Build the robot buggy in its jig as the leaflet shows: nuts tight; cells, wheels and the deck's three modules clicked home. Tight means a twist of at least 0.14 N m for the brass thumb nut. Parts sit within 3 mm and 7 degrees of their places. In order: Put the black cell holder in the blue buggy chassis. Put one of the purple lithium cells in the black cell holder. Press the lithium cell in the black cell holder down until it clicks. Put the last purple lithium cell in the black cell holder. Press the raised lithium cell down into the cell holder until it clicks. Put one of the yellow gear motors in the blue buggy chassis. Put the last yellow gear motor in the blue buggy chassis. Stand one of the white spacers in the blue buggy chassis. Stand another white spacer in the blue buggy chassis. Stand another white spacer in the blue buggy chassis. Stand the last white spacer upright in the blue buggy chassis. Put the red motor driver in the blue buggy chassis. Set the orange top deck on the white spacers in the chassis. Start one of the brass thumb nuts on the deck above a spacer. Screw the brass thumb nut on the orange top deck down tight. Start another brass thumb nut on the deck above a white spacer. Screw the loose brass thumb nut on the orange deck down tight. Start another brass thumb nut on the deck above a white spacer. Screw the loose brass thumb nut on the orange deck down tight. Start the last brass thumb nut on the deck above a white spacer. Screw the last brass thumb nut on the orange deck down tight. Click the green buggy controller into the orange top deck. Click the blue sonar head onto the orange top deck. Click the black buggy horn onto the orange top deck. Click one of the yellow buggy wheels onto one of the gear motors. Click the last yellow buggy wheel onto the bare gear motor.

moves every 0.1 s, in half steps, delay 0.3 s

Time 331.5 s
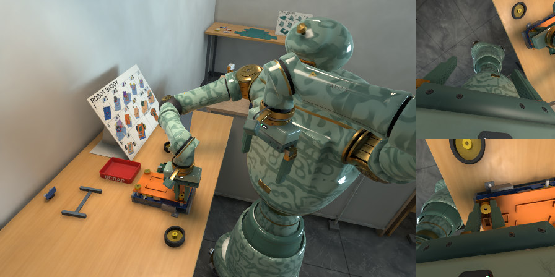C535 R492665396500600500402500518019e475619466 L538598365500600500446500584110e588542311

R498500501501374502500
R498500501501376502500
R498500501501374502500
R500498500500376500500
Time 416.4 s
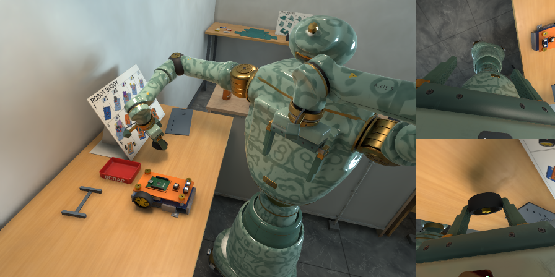C535 R460665463522595523426500568063e475593515 L554598366500600500431500572110e613542324

R436498375437436520500
R440506376434436513500
R444514380433436505500
R453530396436442497500
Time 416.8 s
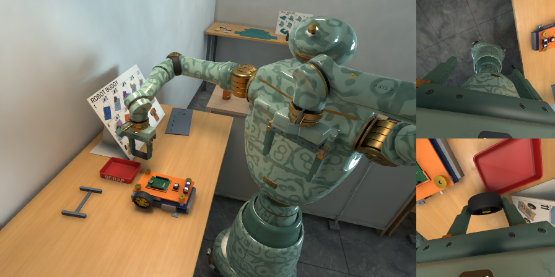C535 R445662438497599486404501527063e473594511 L554598366500600500431500572110e613542324

R460544411442446492500
R473546442456458493500
R489540470467472494500
R499530492481486495500
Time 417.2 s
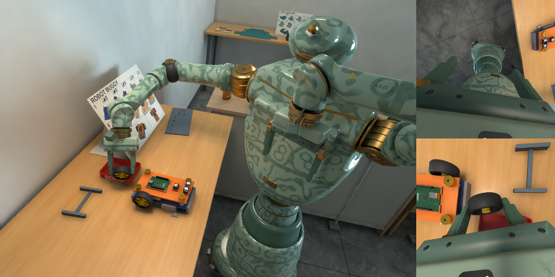C535 R435667415512583445402502481063e469602499 L554598366500600500431500572110e614542324

R502518499
R500510500
R500506500
hold
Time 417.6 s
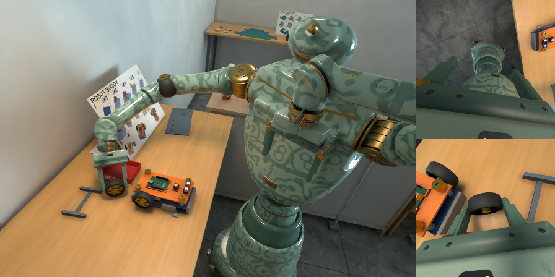C535 R432674409526569433407500463063e468610491 L554598366500600500431500572110e613542324

hold
hold
hold
R501498502500500500511
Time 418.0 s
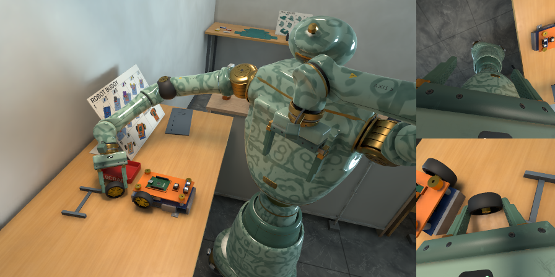C535 R432675408526570433407500464063e468610491 L554598366500600500431500572110e613542324

hold
hold
hold
R502500499
R502502499506500504500
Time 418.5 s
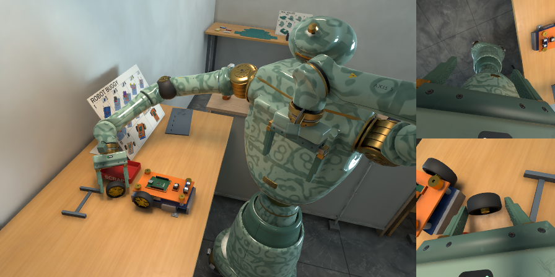C535 R432675409526570433407500464074e468610491 L554598366500600500431500572110e613542324

R502502499514500507500
R501504497529500512500
R501510497544500516500
R501510497554500520500
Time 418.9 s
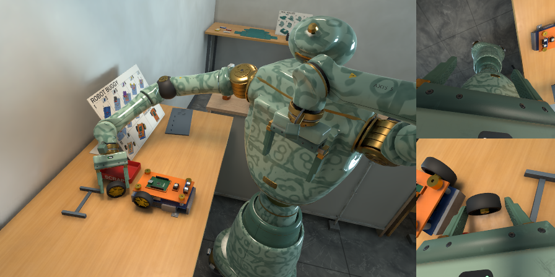C535 R433675408525573436407500464074e468609491 L554598366500600500431500572110e613542324

R502510499560500522500
R502508499558500523500
R500504500555500522500
R500502500545500518500
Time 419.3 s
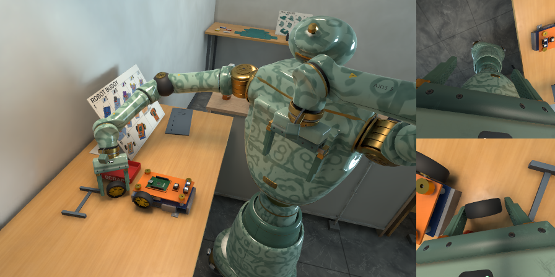C535 R433678408512595471407500463074e465603483 L554598366500600500431500572110e613542324

R500500500529500512500
R501500502516500506500
R500498500505500502460
R501500502503500501460
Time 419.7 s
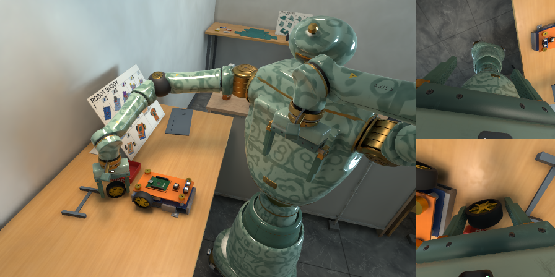C535 R433678408501600498407500464074e463598471 L554598366500600500431500572110e613542324

R502500499500500500490
R502500499500500500490
R500500500500500500490
R501500502
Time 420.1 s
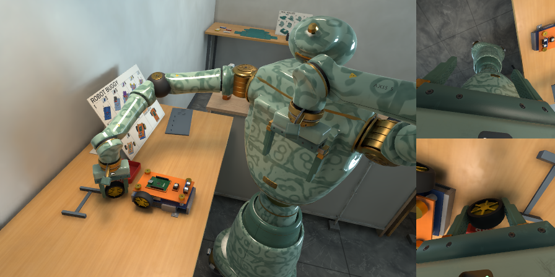C535 R432678408500600500407500464063e463598469 L554598366500600500431500572110e613542324

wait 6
R501500502
hold
hold
R501494502
R503482501500496500500e499484503
R509462505500482500500
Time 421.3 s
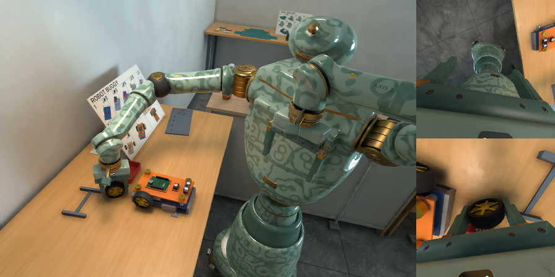C535 R433678408500600500407500464063e463598469 L554598366500600500431500572110e613542324

R515442511500464500500
R527436523500440500500
R539438531499420498500
R550446540501412497500
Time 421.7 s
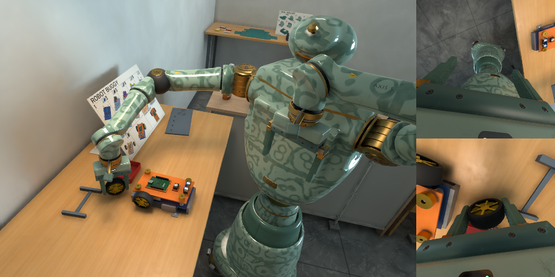C535 R435670410500600499415499447063e463593472 L554598366500600500431500572110e613542324

R554452544502410499500
R557460547502408499500
R562468548502408499500
R563478551502408499500e515480556
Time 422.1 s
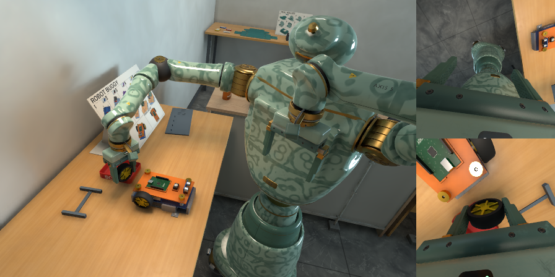C535 R445659418500600500463500407063e464586485 L554598366500600500431500572110e613542324

R566488552499408498500
R566504552499408498500
R563522551502410499500
R551540543502410499500
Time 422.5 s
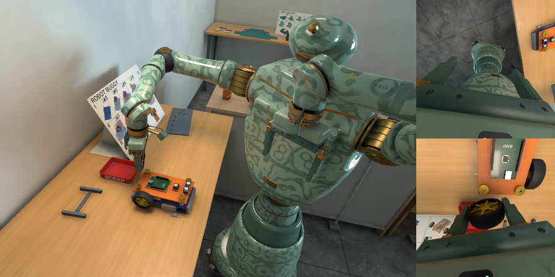C535 R456655427500600500520500402063e467582497 L554598366500600500431500572110e613542324

R543556534502410499500
R529568522500412500500
R517570514500418500500
R508552508500438500500
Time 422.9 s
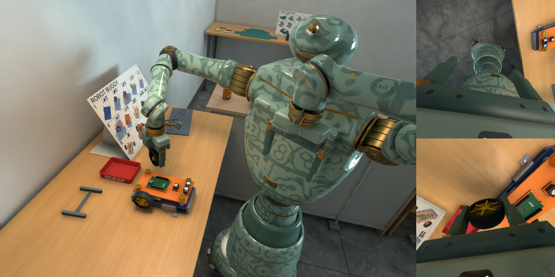C535 R467663436500600501575500434063e470585505 L554598366500600500431500572110e613542324

R503534503500460500500
R503516501498482501500
R500504500498494501500
hold
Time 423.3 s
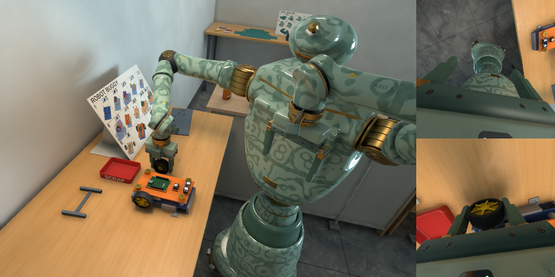C535 R469675438500600501597500477063e469588504 L554598366500600500431500572110e613542324

hold
hold
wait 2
R502498499
hold
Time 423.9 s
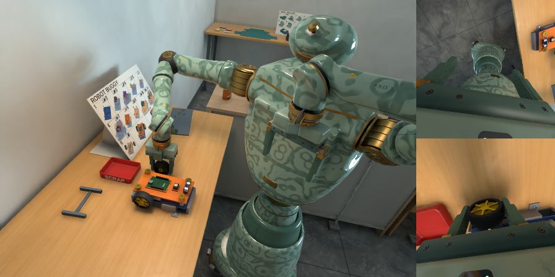C535 R469675438500600500597500478063e469589504 L554598366500600500431500572110e613542324

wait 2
R499498498
R498498494
R498498490
R497498488500502500500
R497498488
R498498490
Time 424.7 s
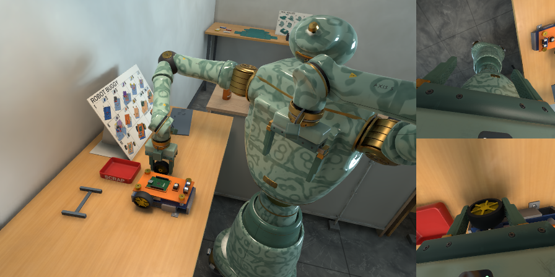C535 R469675437500600500597500478063e469588502 L554598366500600500431500572110e613542324

R498498490
R497498488
R497498488
R497498488500502500500
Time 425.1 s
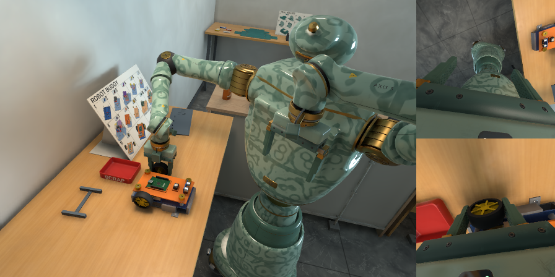C535 R468675434500600500597500477063e468588500 L554598366500600500431500572110e613542324

R498498490
hold
R498500496
hold
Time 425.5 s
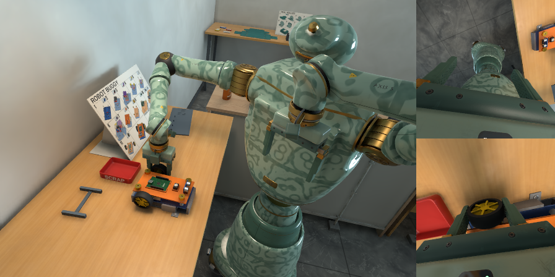C535 R468675432500600500597500476063e467588498 L554598366500600500431500572110e613542324

R498500496
R500500496
R500500496
hold
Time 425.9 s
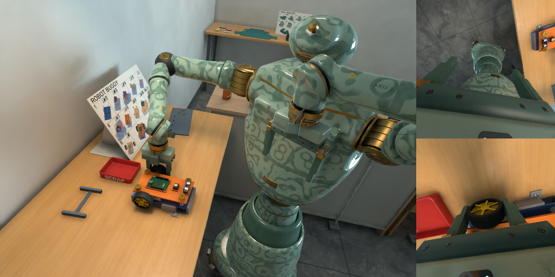C535 R467675431500600500597500476063e467588497 L554598366500600500431500572110e613542324

R500498496
R499498492
R497498488
R498498486
R497498482
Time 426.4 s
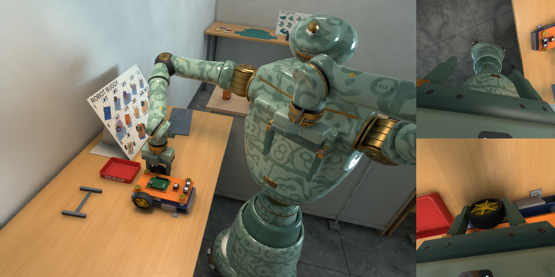C535 R467675431500600501597500476063e467588496 L554598366500600500431500572110e613542324

R495498478
R494498476
R493498473
R493498468
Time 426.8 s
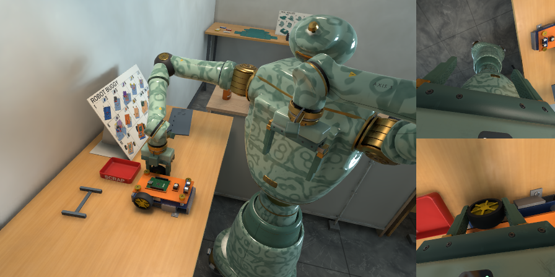C535 R467675431501600502597500475063e466588495 L554598367500600500431500572110e613542324

R491498465
R499500494500500500500 B500500500
hold
hold
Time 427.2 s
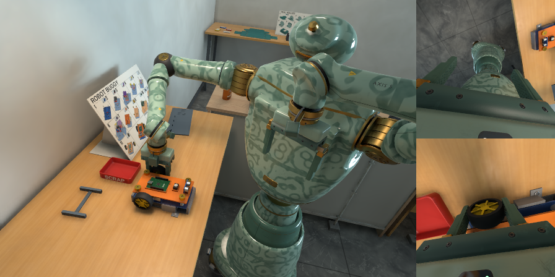C535 R467675431501600503597500474064e466588493 L554598367500600500431500572110e613542324

hold
hold
hold
hold
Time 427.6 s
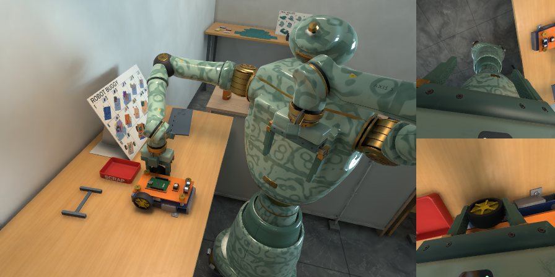C535 R467675431501600504597500474063e466588494 L554598366500600500431500572110e613542324

R499498498
R500498504
R501500508
R502500510500498500500
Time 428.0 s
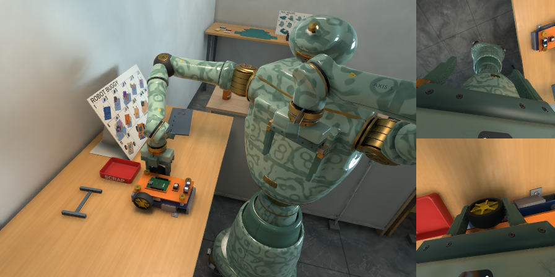C535 R467675431501600504597500474063e466588494 L554598366500600500431500572110e613542324

R501500506500496500500
R498500501500496500500
R498500494
R498498490
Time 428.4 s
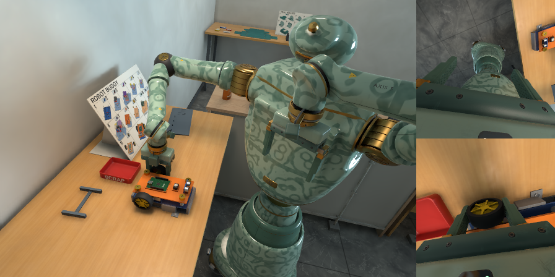C535 R467675432501600503597500476063e467588496 L554598366500600500431500572110e613542324

R500498489
R500498489500498500500
R498500490
R498500490
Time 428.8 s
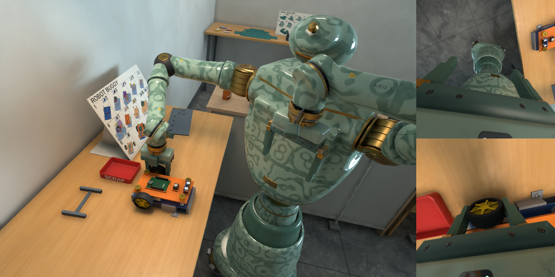C535 R467675431501600503597500477063e466588494 L554598366500600500431500572110e613542324

R498498490
R499500487
R497500484
R496500480
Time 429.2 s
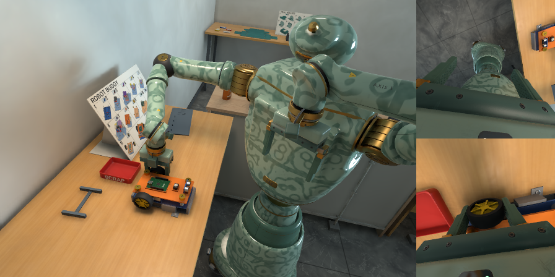C535 R467675429501600503597500477063e466588493 L554598366500600500431500572110e613542324

R494500476
R493500475
R494500472
R493500468
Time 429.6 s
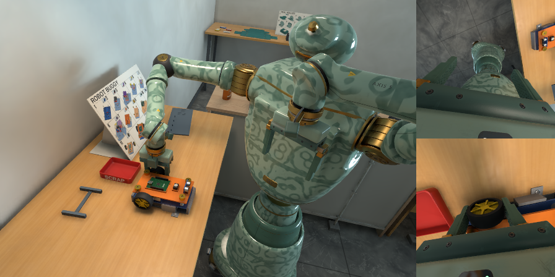C535 R466675429502600504597499477063e465588491 L554598367500600500431500572110e613542324

R491498465496500502500
R492498460
R499500494496500502500 B500500500
R499500494500500500500
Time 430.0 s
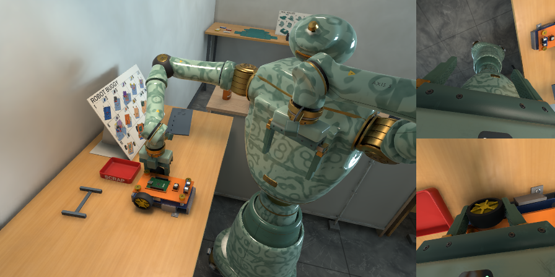C535 R466675429502600506597499477063e465588490 L554598367500600500431500572110e613542324

hold
hold
hold
hold
